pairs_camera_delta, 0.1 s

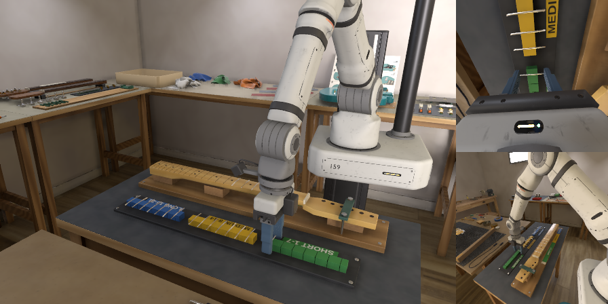R 95 188 724, 0 94 34, 48 -30 83, 50. Base. Camera 456, 0 -94 -35

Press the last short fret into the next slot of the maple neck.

position x=+0 y=-7 z=-1 grip=-10 | base forward=+0 left=+0 turn_left=+0.0
